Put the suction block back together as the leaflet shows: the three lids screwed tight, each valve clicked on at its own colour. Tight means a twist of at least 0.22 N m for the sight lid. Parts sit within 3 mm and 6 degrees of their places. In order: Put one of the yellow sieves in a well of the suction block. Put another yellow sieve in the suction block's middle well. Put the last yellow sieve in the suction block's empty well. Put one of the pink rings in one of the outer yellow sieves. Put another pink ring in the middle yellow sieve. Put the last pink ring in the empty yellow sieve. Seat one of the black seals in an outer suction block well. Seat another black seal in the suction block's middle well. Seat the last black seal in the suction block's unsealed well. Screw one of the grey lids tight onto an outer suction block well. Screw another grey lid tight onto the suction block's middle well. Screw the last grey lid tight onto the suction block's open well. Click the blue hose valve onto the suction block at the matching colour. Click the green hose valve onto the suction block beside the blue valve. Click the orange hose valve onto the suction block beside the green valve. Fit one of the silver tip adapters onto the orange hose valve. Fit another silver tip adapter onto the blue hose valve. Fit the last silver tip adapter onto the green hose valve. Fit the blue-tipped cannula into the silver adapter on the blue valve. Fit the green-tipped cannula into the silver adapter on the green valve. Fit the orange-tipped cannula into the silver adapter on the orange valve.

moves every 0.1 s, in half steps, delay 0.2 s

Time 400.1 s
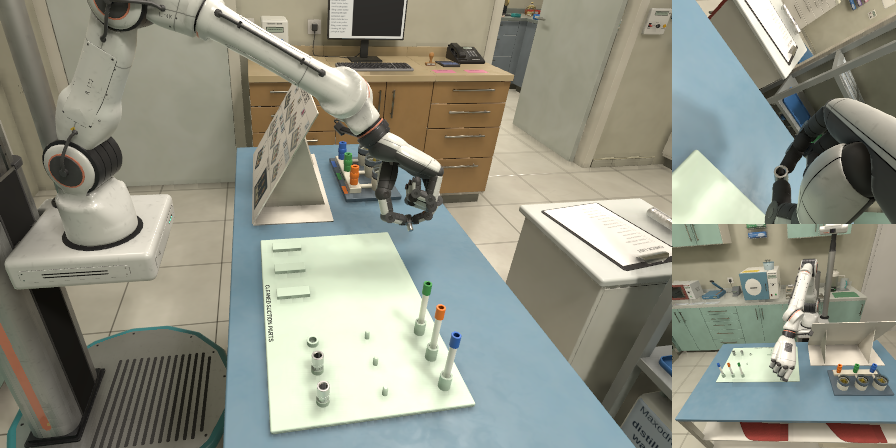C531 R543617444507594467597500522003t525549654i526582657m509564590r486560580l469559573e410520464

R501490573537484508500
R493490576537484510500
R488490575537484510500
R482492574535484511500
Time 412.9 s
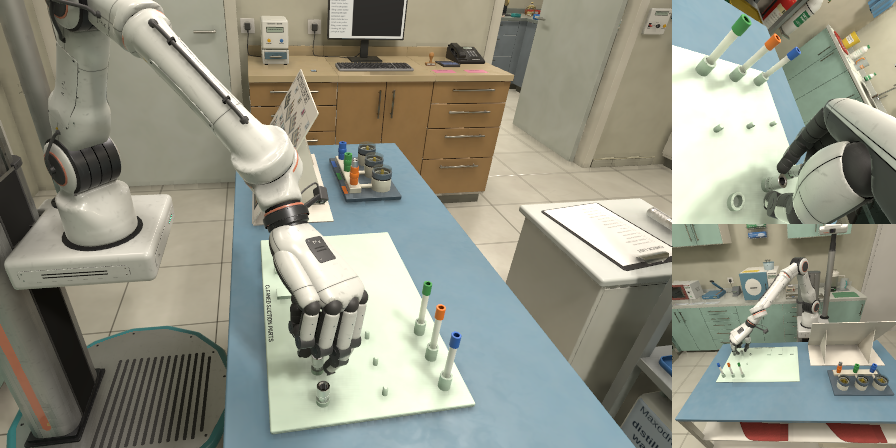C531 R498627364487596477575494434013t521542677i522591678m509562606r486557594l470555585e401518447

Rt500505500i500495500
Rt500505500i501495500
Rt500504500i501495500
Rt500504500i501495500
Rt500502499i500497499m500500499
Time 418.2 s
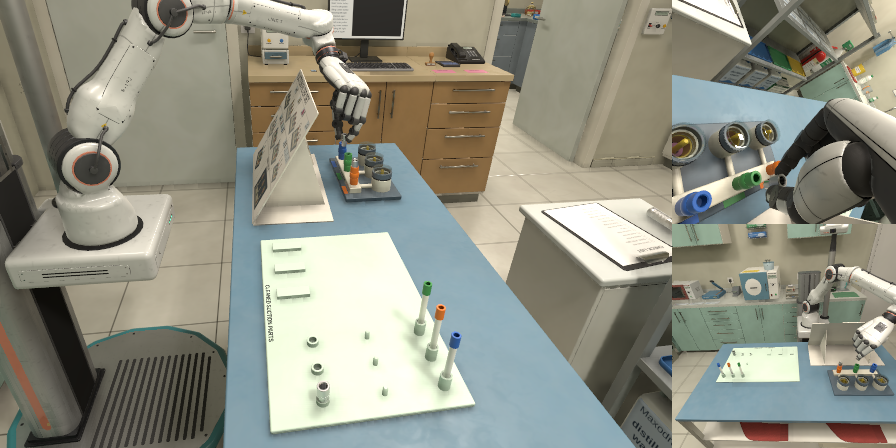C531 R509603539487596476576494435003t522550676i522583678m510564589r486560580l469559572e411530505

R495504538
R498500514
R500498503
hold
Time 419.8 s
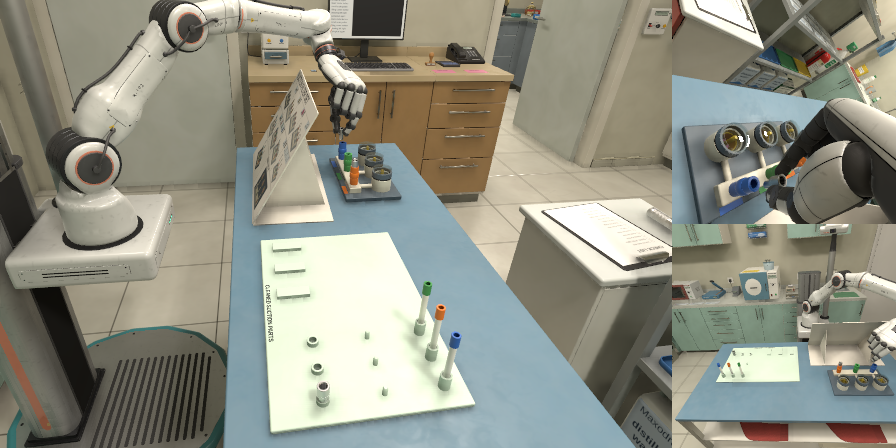C531 R508605553487596477576494435003t522550676i522583678m510564589r486560580l469559572e415537513

R505504511
R503506508
R501506502
R499508498
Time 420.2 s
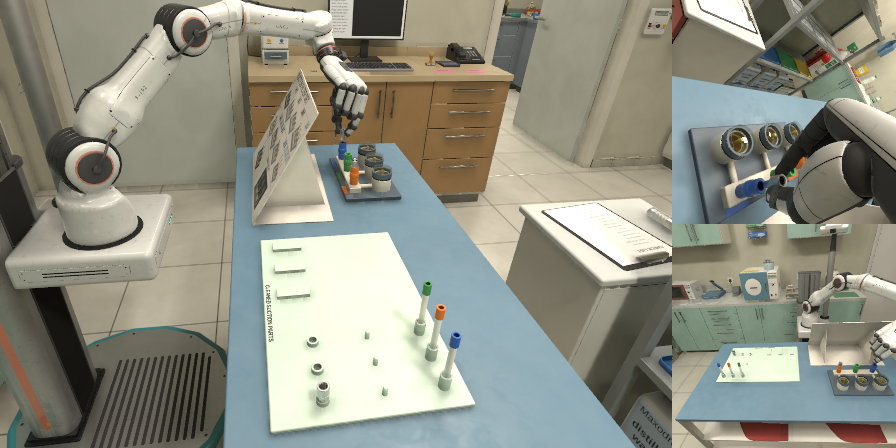C531 R509606556487596476576494435003t522550676i522583678m510564589r486560580l469559572e416540515

R499510498t500512496r499501499
R498510497
R498504497
hold
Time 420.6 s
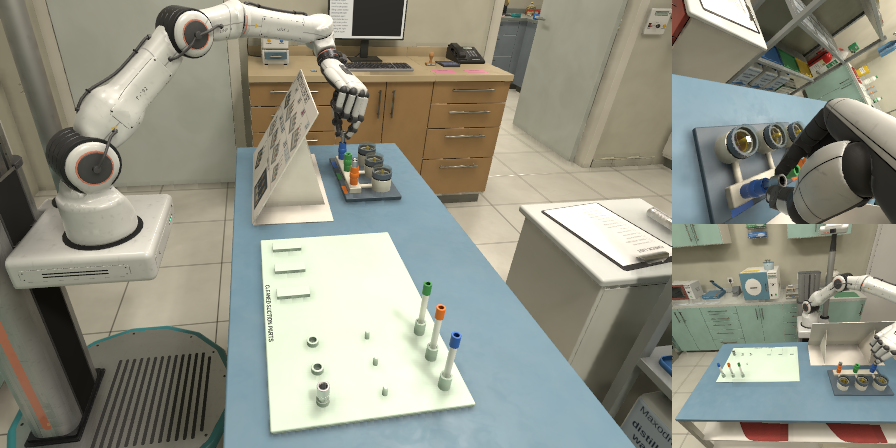C531 R509609556487596476576494435003t521550676i522583678m510564589r486561579l469559572e417541516

hold
hold
R499502498
R499508498501500502500
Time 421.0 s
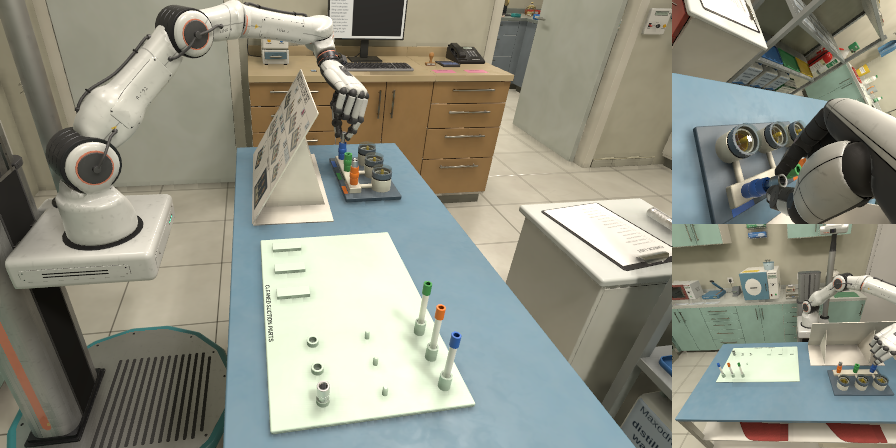C531 R509609556487596476576494435003t521550676i522583678m510564589r485561579l469559572e417540516

R498514497
R498512497
hold
hold
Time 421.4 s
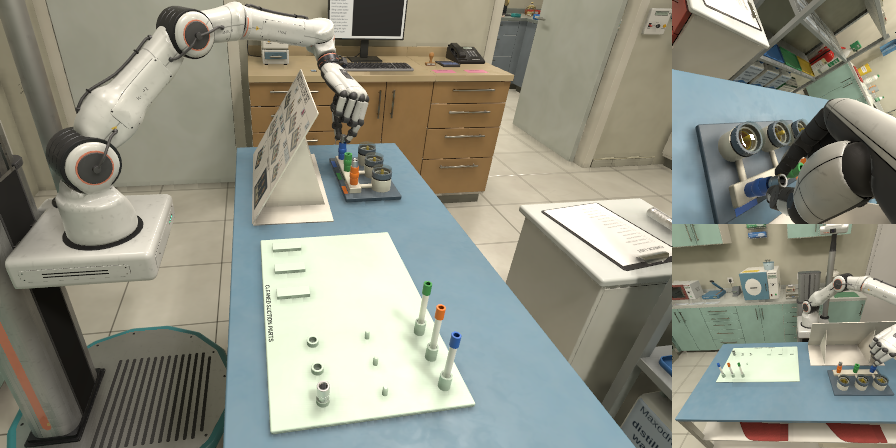C531 R509612556486596477576495435003t521550676i522583678m510564589r485561579l469559572e417541516

R499498498
hold
hold
hold
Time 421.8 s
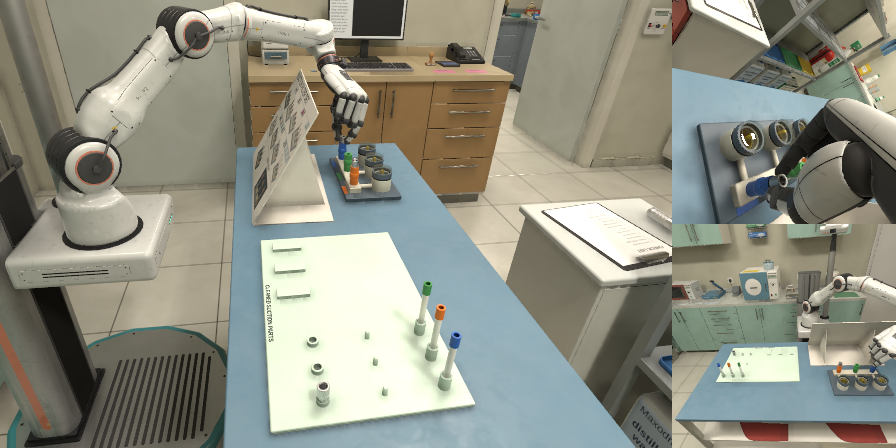C531 R509612556486596477576495435003t521550676i522583678m510564589r485561579l469559572e417541516

Rt501506498i501494498
Rt499500500i500499500
Rt500499500i500501500
Rt500498500i500502500
Ri500502500
Rt500498500i499503500
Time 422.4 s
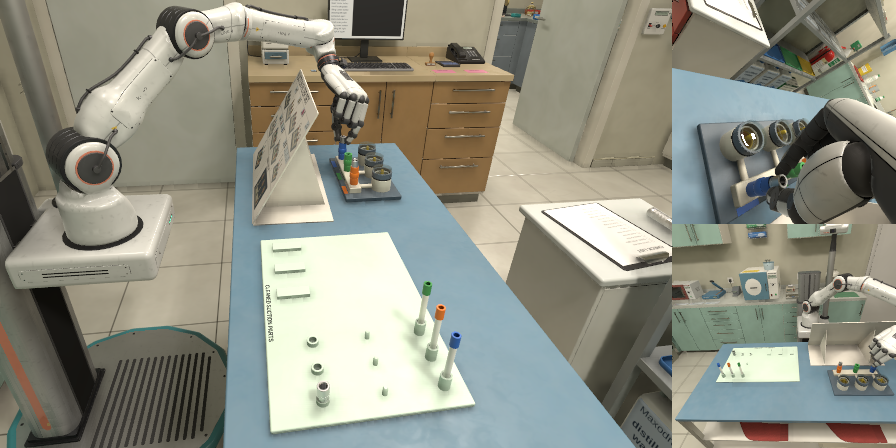C531 R509612556486596477576495435005t520548676i522585678m510564589r485561579l469559572e417541516

Rt500495500i499505500m500497504r500498505l501498505
Rm500499505
Rt501496500m499498511r500497510l501497508
Rm499501507r500499506l500499505
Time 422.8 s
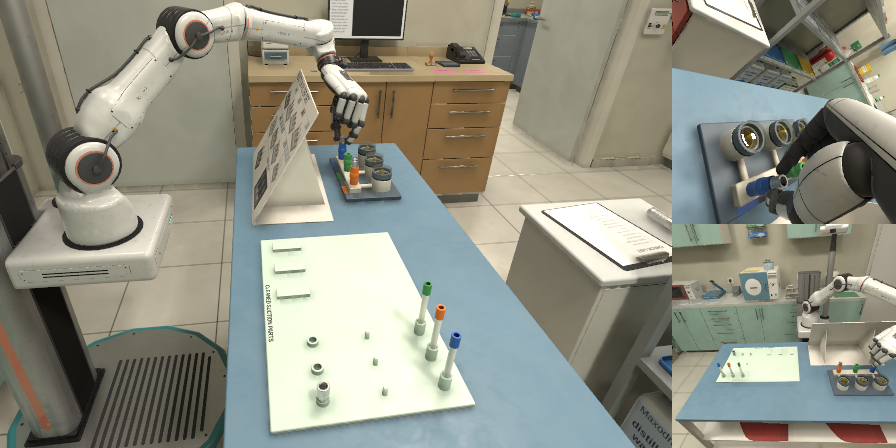C531 R509612556486596477576495435010t520544676i522589678m510562591r485560582l469558574e417541516

R498490497m499500504r500500505l500500504
R498478497m500500503r500500503l501500502
R499454498m500500503r500500503l501500502
R499428498500504500500m500500503l501500502
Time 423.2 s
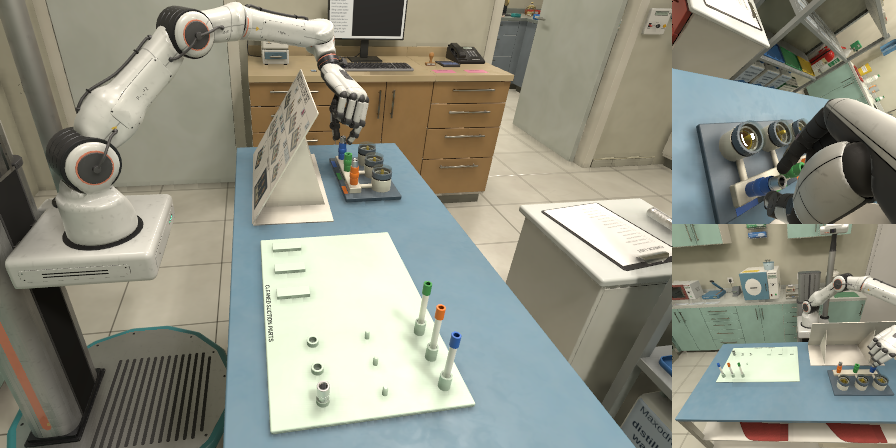C531 R509611556486596477576495435014t521542676i522591678m509562599r486558590l469557581e417541516

R499404496500510500500m500500503r500499502l500500502
R499394491500514500500m500500503
R497400472500516500500m500500503r500499501l501499501
R498418442498516501500l501499501
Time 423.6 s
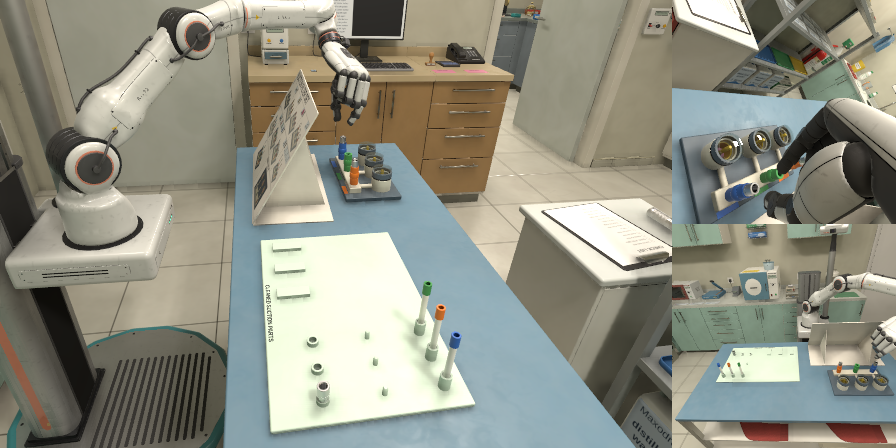C531 R510595556486597478573495431013t521542676i522591678m509561603r486558593l469556583e417542516

R497444411498516501500
R495472390498516501500
R494492386498516501500
R494498386498514501500
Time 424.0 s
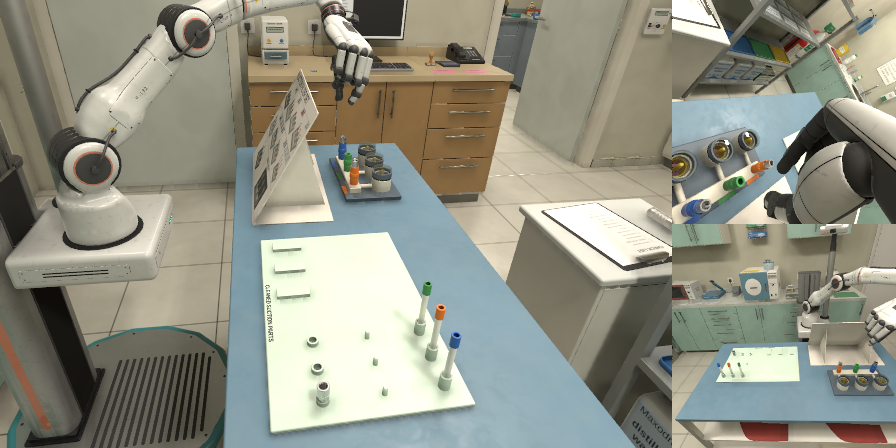C531 R509579542484597480564495423013t521542676i522591678m509561605r486557594l470555584e419540512

R495498383498514501500
R495498380498514501500
R496498382498514501500
R496498385497514500500
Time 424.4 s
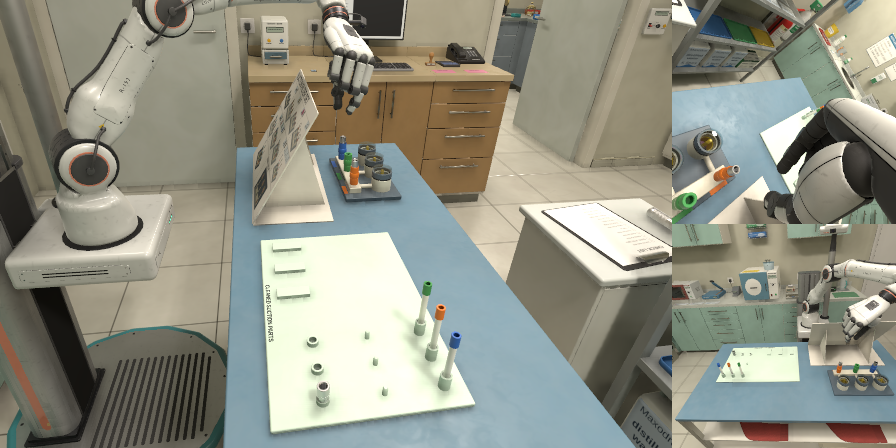C531 R508579519481597482556495417013t521542676i522591678m509562605r486557594l470555584e413527499

R494498386497514500500
R495498383497516500500
R495498383498516501500
R495498383497514500500
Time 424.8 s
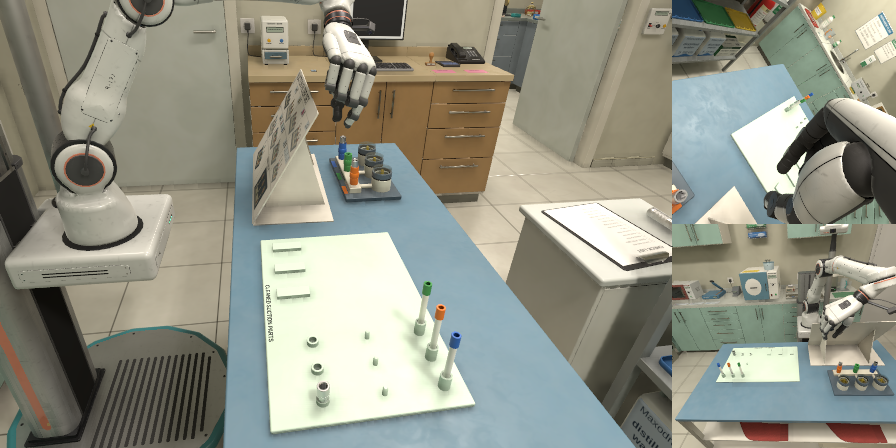C531 R507579494479596484547495412013t521542676i522591678m509562605r486557594l470555584e408521488

R495498383497514500500
R495498387497514500500
R495498387497514500500
R494498386497514500500
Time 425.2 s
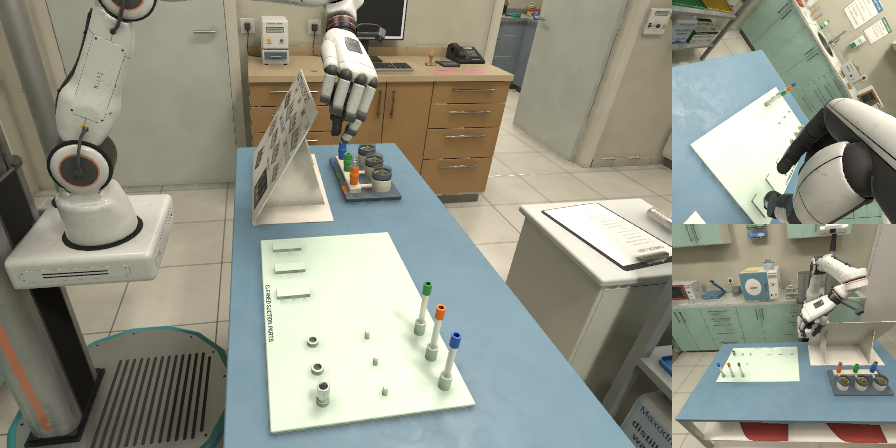C531 R506579470477596486536495407013t521542676i522591678m509562605r486557594l470555584e405518479

R494498386497514500500
R496500385497514500500
R494500389499514498500
R494504386497514500500
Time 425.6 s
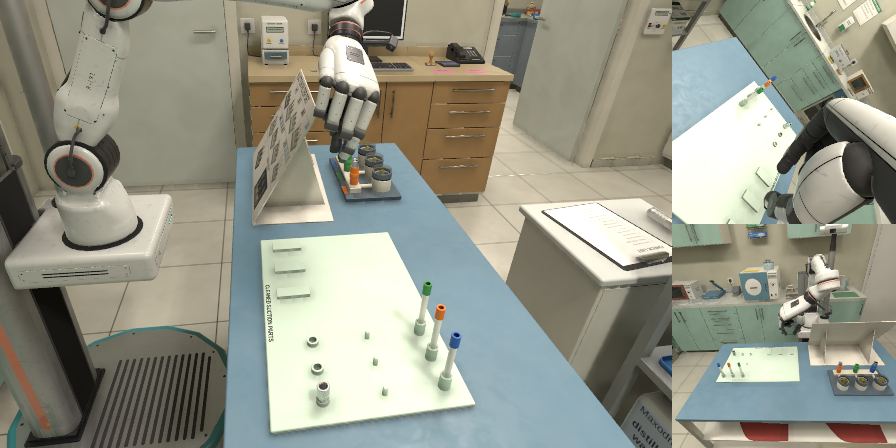C531 R504579445476596488526495404013t521542676i522591678m509562605r486557594l470555584e404517473

R494510386497514500500
R495518387497514500500
R495524390497514500500
R496532395497514500500
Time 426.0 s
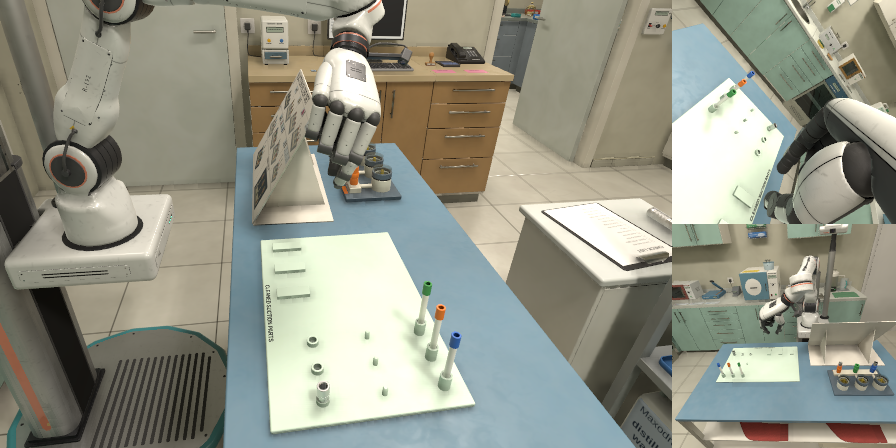C531 R503581421475596491516495401013t521542676i522591678m509562605r486557594l470555584e406518467

R495540397497514500500
R495548400497514500500
R494554403499512498500
R496558402498512497500
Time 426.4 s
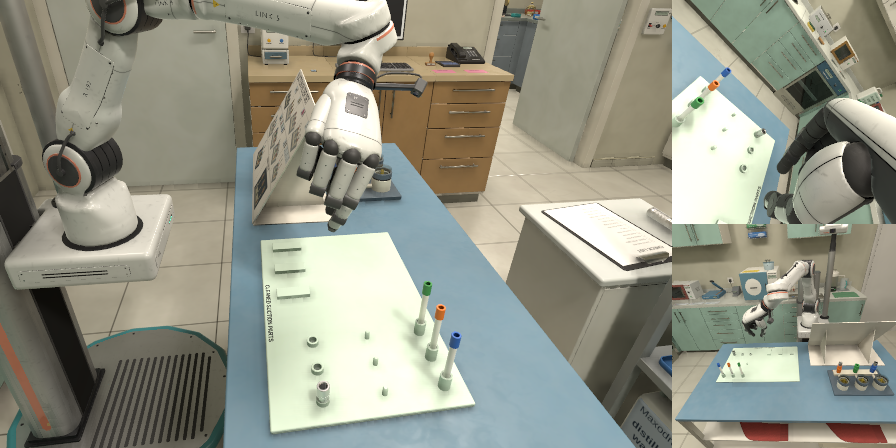C531 R502589399473596494505495400013t521542676i522591678m509562605r486557594l470555584e411521459

R495560405496514498500
R495560407497514500500
R495562405497514500500
R495562407496514498500
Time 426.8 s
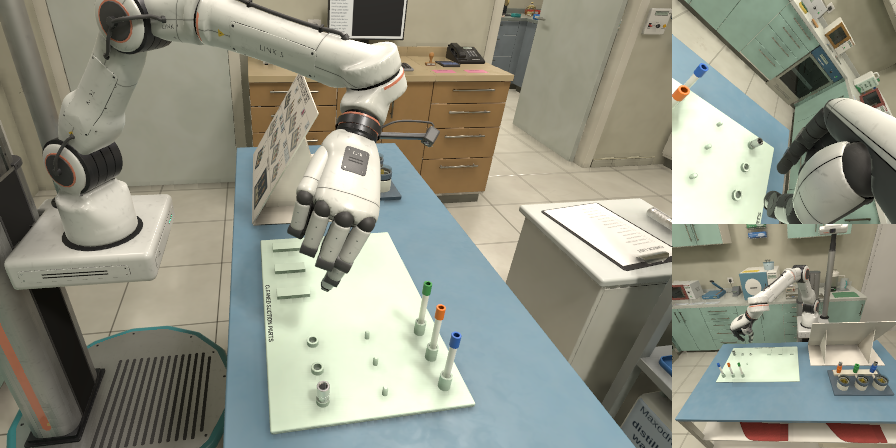C531 R501601378473596497495495400013t521542676i522591678m509562605r486557594l470555584e418527451

R495560410496512498500
R496554416497512500500
R498542435499510498500
R497528458
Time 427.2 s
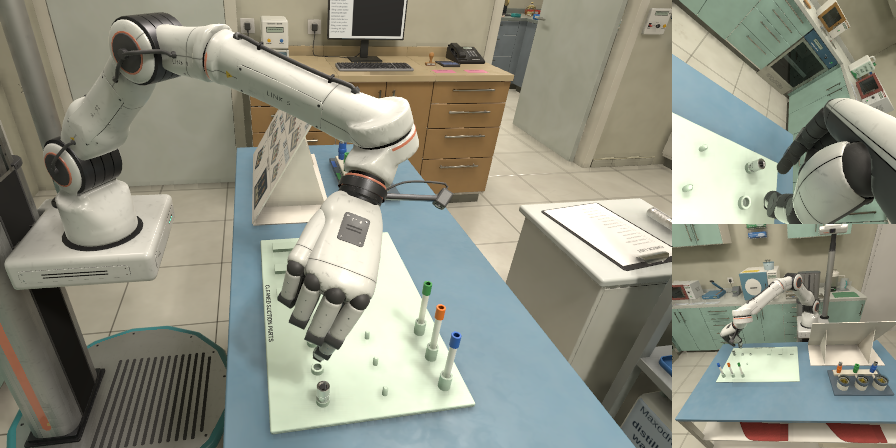C531 R500615358473596499485495401013t521542676i522591678m509562605r486557594l470555584e426536440

R497512475496502498500
R500504493
hold
hold
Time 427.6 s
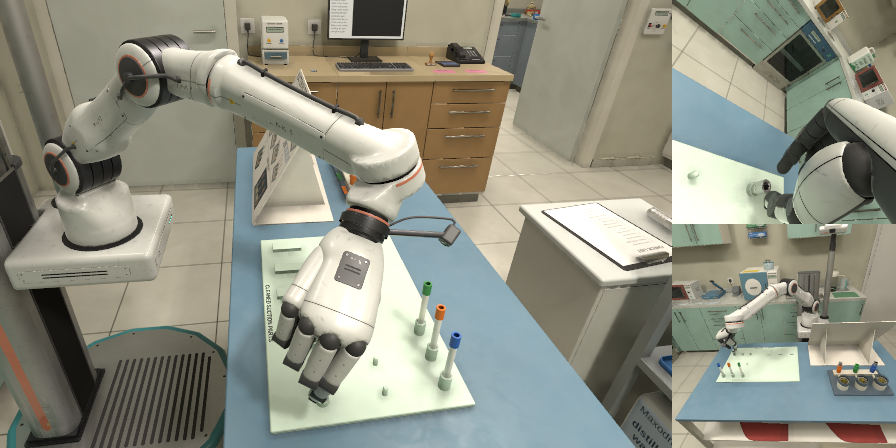C531 R500620349473596500480494402013t521542676i522591678m509562605r486557594l470555584e430544434

hold
hold
R497496502
R496496505
hold
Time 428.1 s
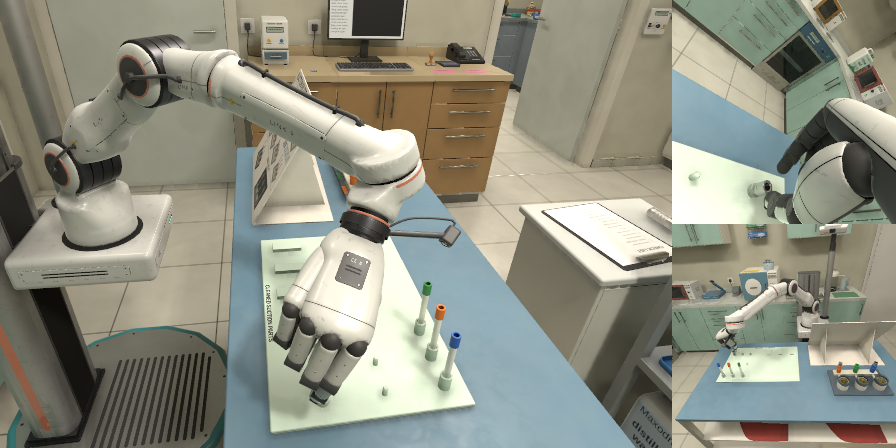C531 R500620349473596499480494402013t521542676i522591678m509562605r486557594l470555584e430544434

R498498504
hold
hold
R498504504
R501510504
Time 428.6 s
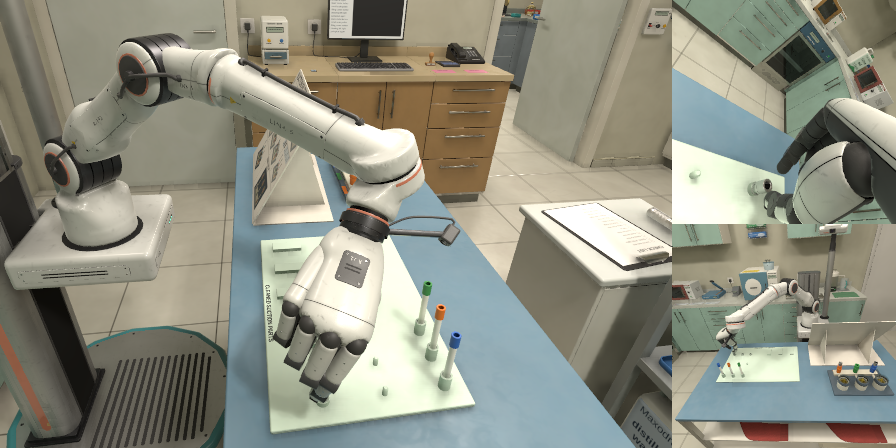C531 R500620350473596499480494402013t521542676i522591678m509562605r486557594l470555584e430543434

R501518504
R501522504
R500520503
R498512501
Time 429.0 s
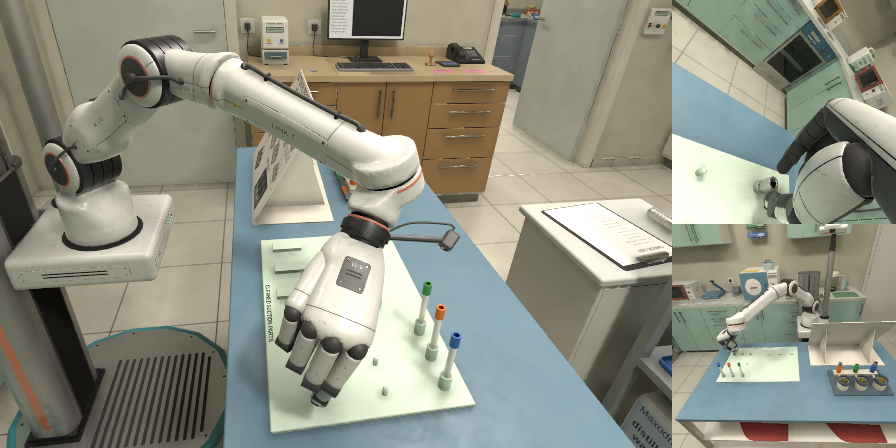C531 R500624350473596499480494402013t521542676i522591678m509562605r486557594l470555584e430544434

hold
hold
hold
hold
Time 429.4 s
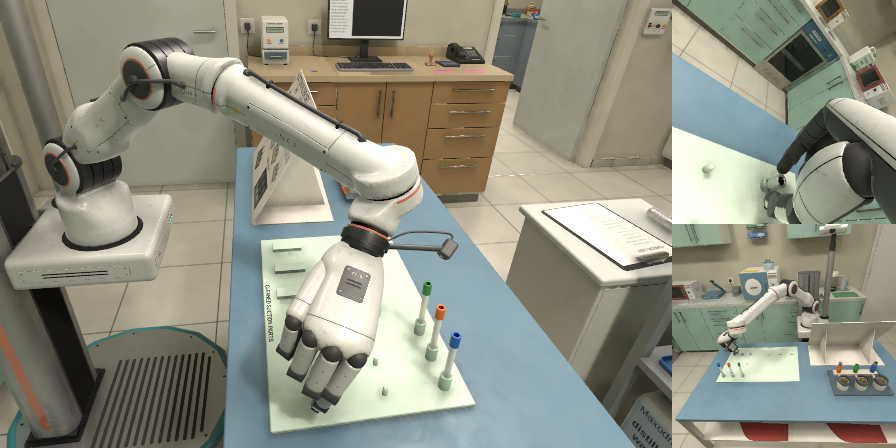C531 R500626350473596499480494402013t521542676i522591678m509562605r486557594l470555584e431545434

Rt500502501i500497500
Rt500504500i500494500
hold
Rt500505500i501494500
Rt500504500i501494500
Rt500504500i501494500
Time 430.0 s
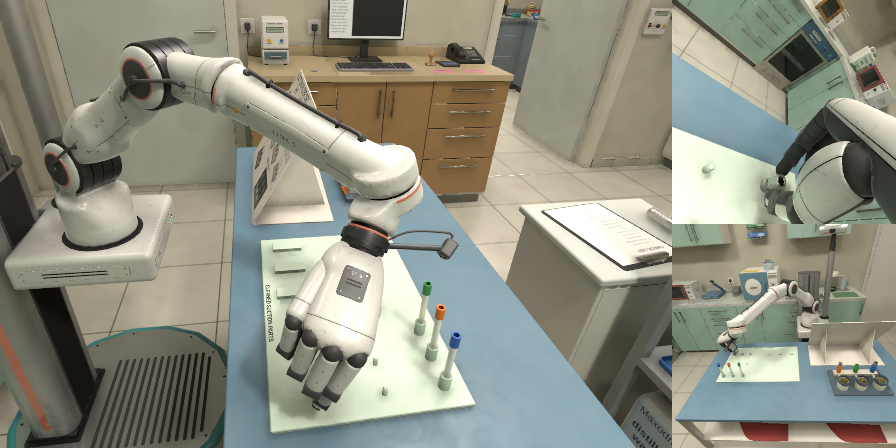C531 R500626350473596499480494402008t521545676i522586678m509562605r486557594l470555584e431545434

Rt500501499i500497499
Rt500506498i501493497m500500498r500500498l500500498
Rt501511497i502489496m500499495r500500496l501500496
R497490502t501513496i502488496r500500496l501501496
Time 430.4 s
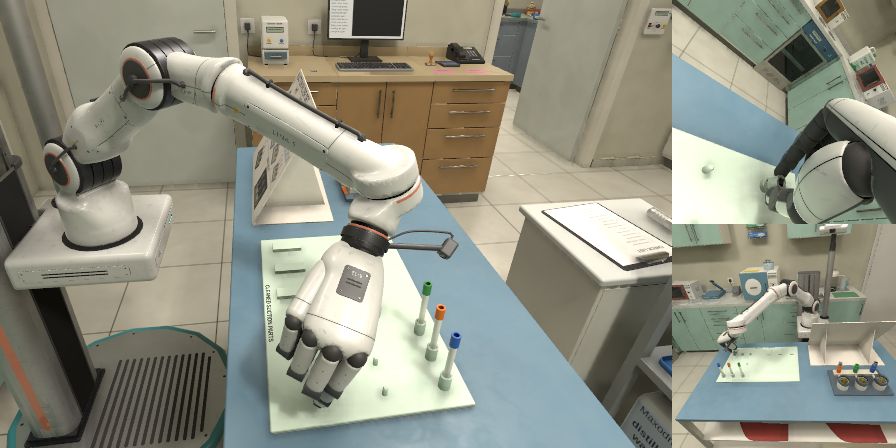C531 R500626350473596499480494402004t521547677i523582679m509562605r486557594l470555584e431545434

R497480502m500500495r500500496l501501496
R498466501m500500495r500500496l501501496
R498460501t501512497r500501496
R498464501m500500496r500501496l500501497
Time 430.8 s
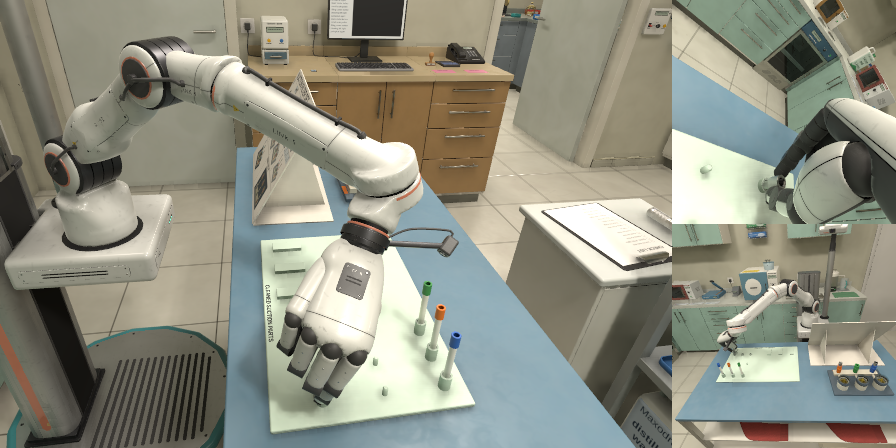C531 R500625350473596499480494402002t522548676i523581678m509561600r486557589l470556580e430544434

R497476502m500500496r500501496l500501497
R498486501
Rm500500496r500501496l500501497
hold
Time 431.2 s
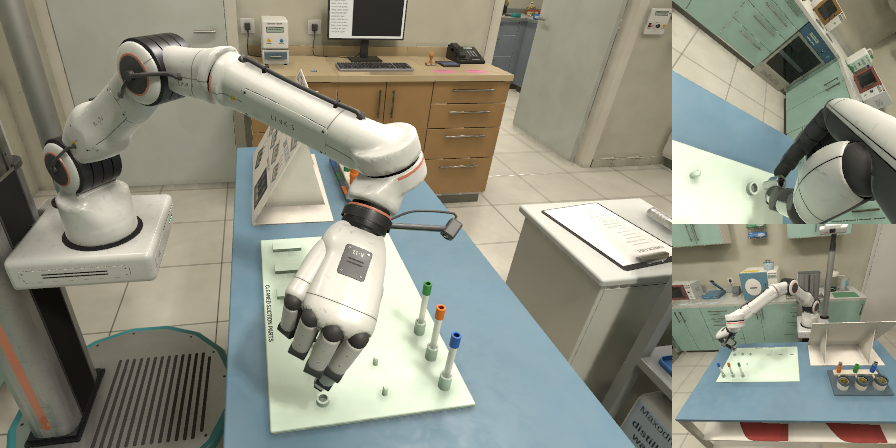C531 R500618351473596499480494402002t522548676i523581678m509562595r486557584l470557576e430543434

Rm500501497r500502498l500501498
R496498505
R498494514500498500500t501511497m500502498r499502499l500501499
R501490529500496500500
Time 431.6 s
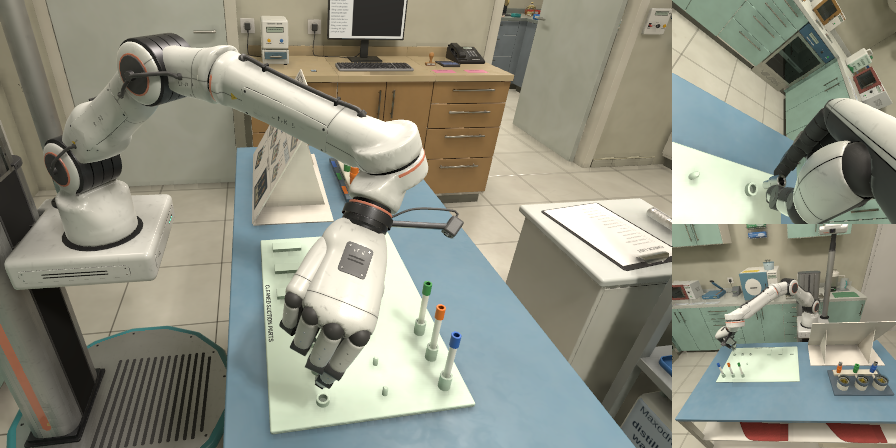C531 R501618350473596499480494402000t522550676i523580678m509562591r486558581l469559573e430543434

R504484554500492500500
R507480579500488500500
R511472593500484500500
R512472602500484500500
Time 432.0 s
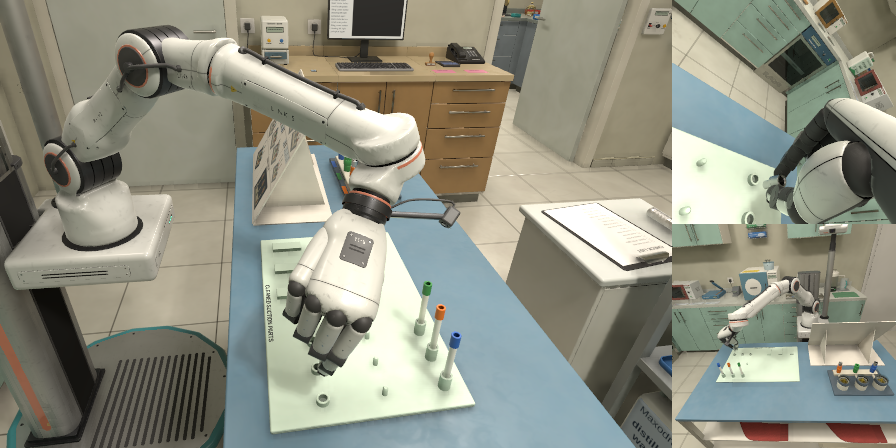C531 R501616357473596499484494402001t521550676i523580678m509564589r486560580l469560572e428539438

R512472605500484500500
R511472608501482502500
R510472603503484500500
R512472605503484500500
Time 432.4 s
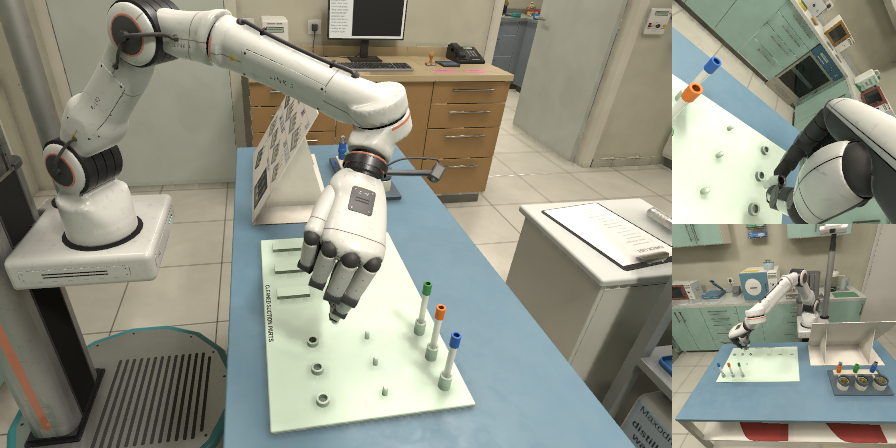C531 R505611378474596494496493400001t521550676i523580678m509564589r486560580l469560572e422530449

R512472605503484500500
R513472607503484500500
R512472605503484500500
R510472603503482500500
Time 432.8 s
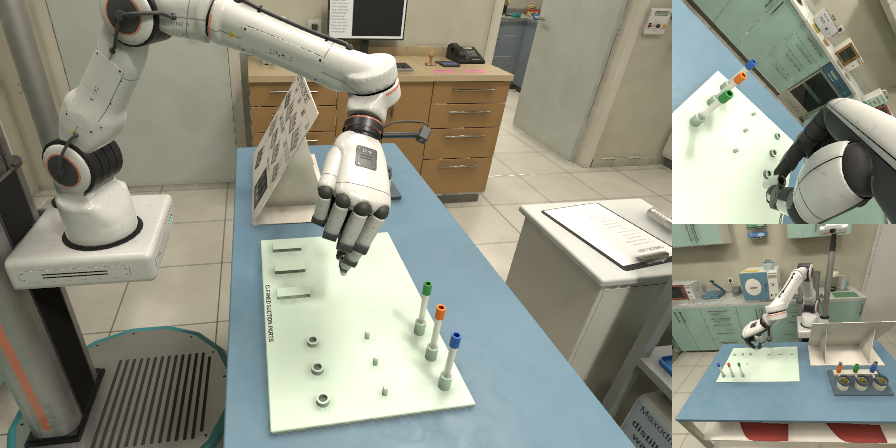C531 R508605400475596491509493401001t521550676i523580678m509564589r486560580l469560572e417524459

R512472605503482500500
R513474604503484500500
R512474605503484500500
R510474603503484500500t502511497r500501499
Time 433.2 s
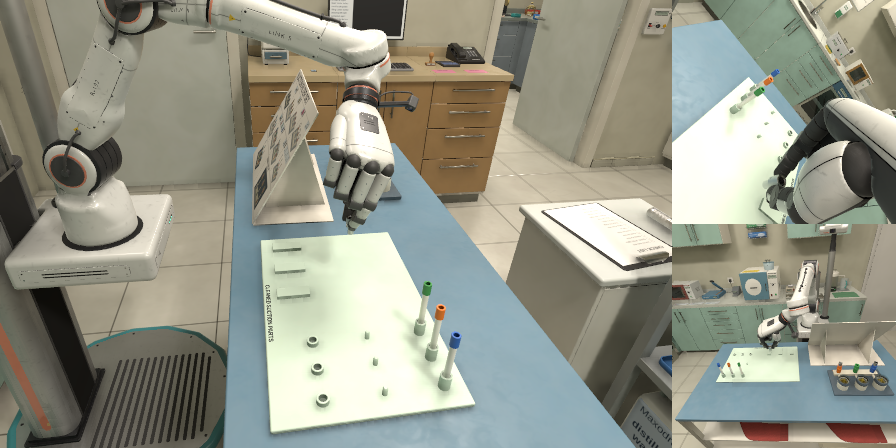C531 R511600423476596488522493403001t521550676i523580678m509564589r486560580l469560572e413521466

R512472605503484500500
R513474607501482502500
R510478606501482502500
R508482607503482500500
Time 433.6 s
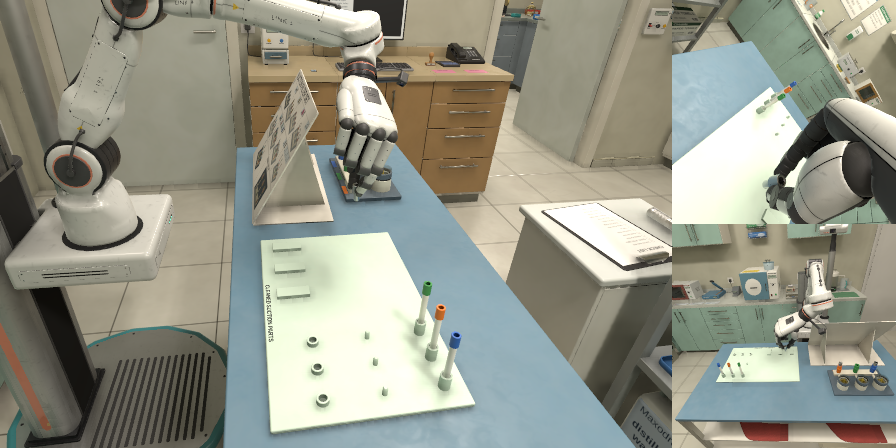C531 R514594446477596485534494406001t522550676i523580678m509564589r486561579l469560572e411520473

R507486609503484500500
R507490606503484500500
R506494607502482499500
R503496606502482499500
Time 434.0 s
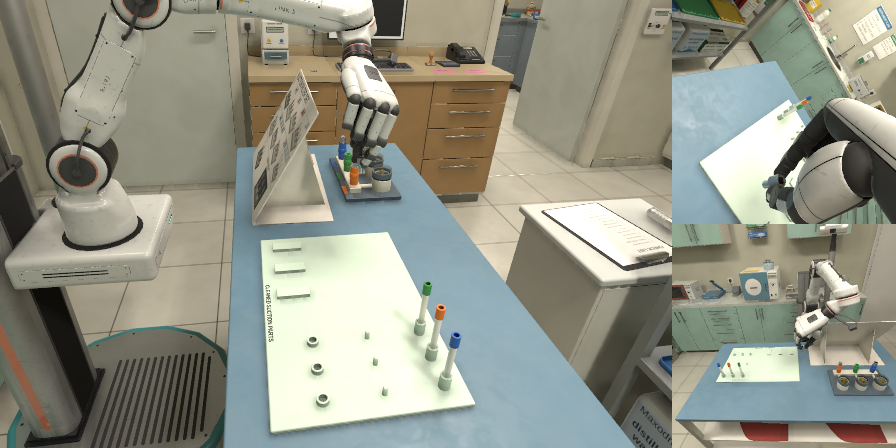C531 R517590469479596482546494411001t522550676i523580678m509564589r486561579l469560572e411521480

R500502606503484500500
R497510606503484500500
R490518603503482500500
R486524601503482500500
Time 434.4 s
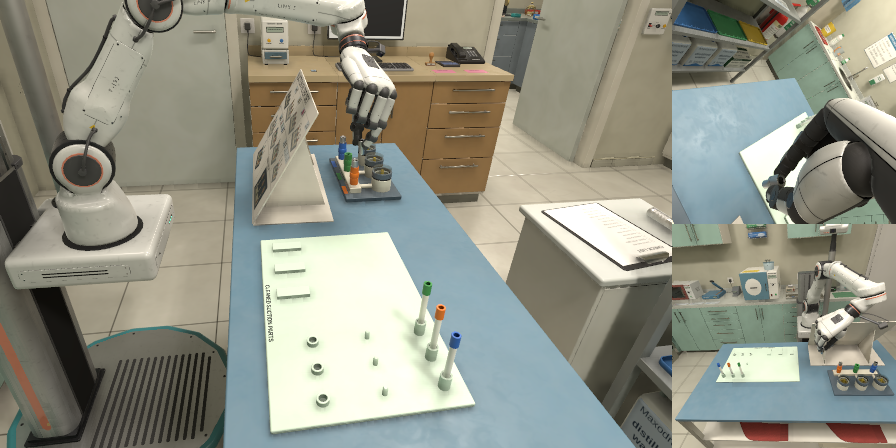C531 R518590493482596479557493418001t522550676i523580678m509564589r486561579l469560572e413524488

R481532600503482500500
R476540596503482500500
R472540581502484499500
R473540571502486499500
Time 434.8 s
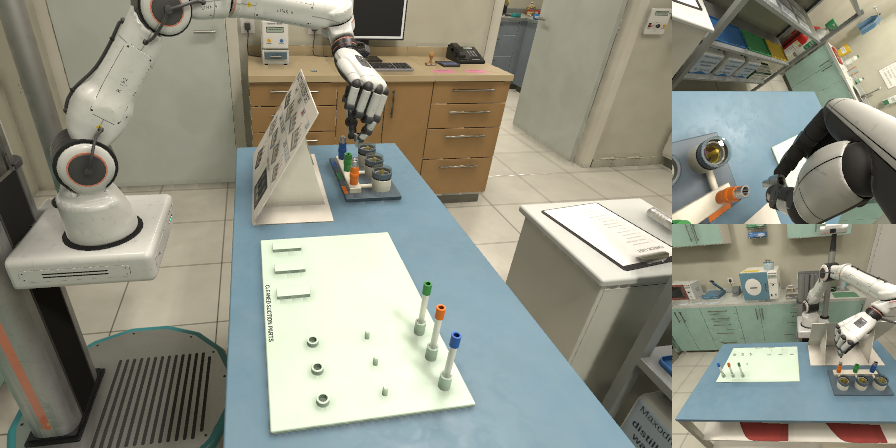C531 R516595515484596477568494427001t522550676i523580678m509564589r486561579l469560572e413527496

R480530547503490500500
R487520529503494500500
R495506511504496499500
hold
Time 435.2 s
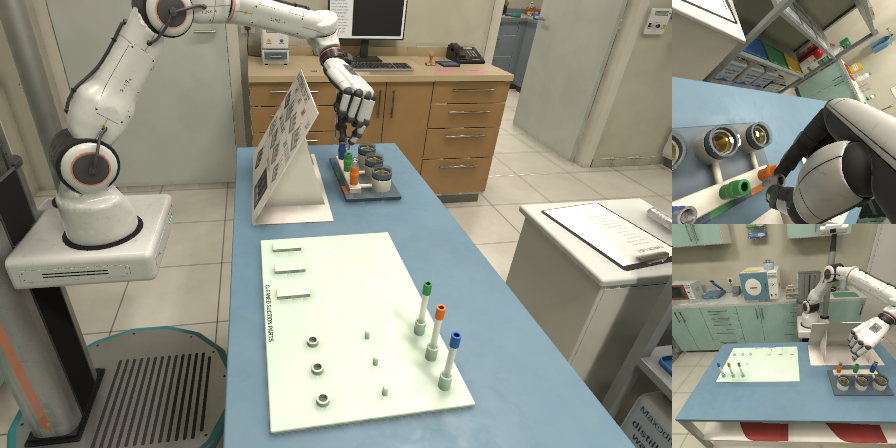C531 R511604531486596475575494434001t522550676i523580678m509564589r486561579l469560572e411528501

hold
hold
hold
hold
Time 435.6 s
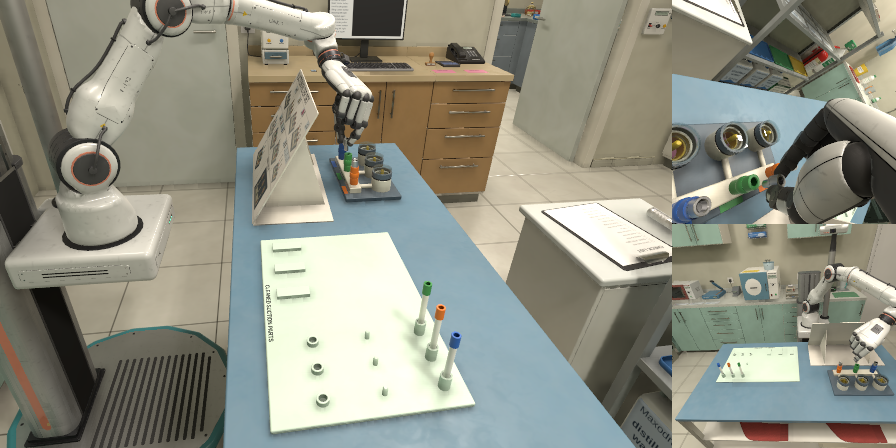C531 R511605533487596477576494435001t522550676i523580678m509564589r486561579l469560572e411528502

R498498494
hold
R498498494
hold
Rt502512496
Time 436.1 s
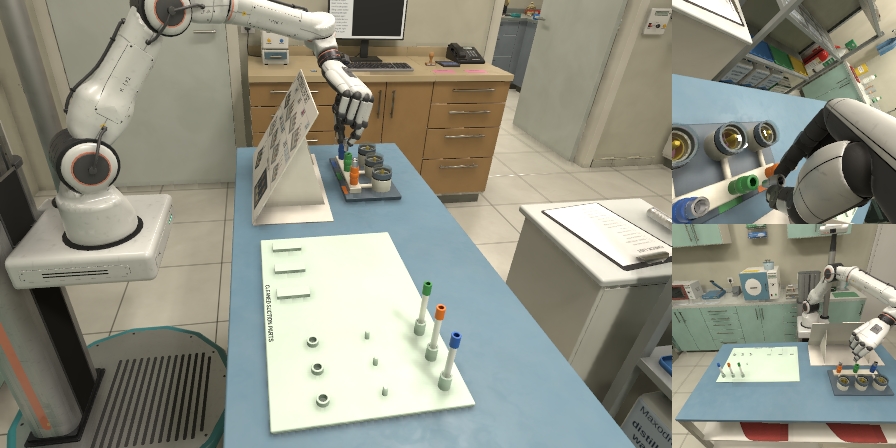C531 R511605532487596477576495435001t522550676i523580678m509564589r486561579l469560572e411527501

hold
R500498500
R502500503
R506504508
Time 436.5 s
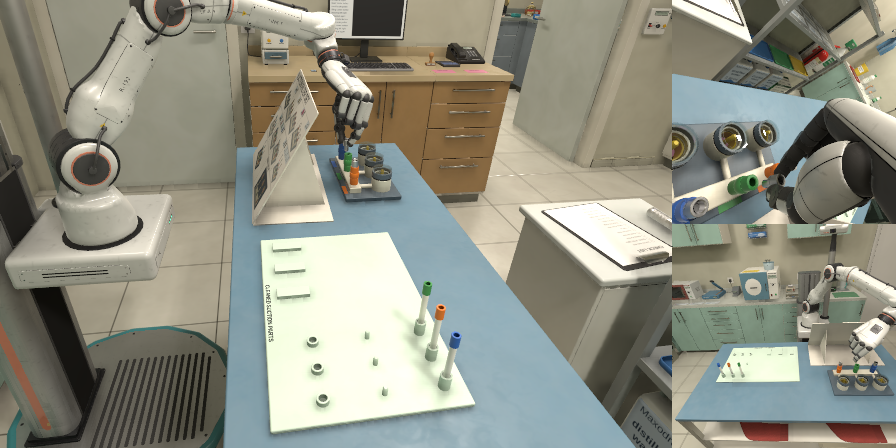C531 R511605532487596477576495435000t522550676i523580678m509564589r486561579l469560572e411527501

R507504510
R506504508501500502500
R502504503
R500506500
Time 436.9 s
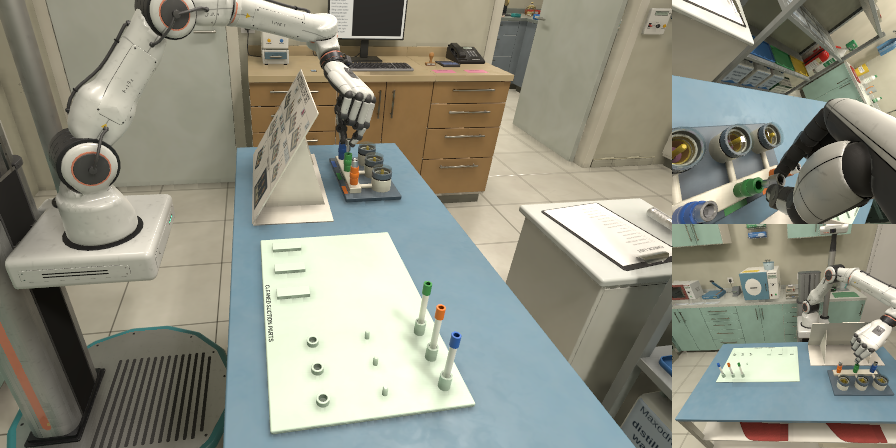C531 R512606534487596477576495435000t522551676i523580678m509564589r486561579l469560572e412529503

R499510498
R498512497
hold
hold
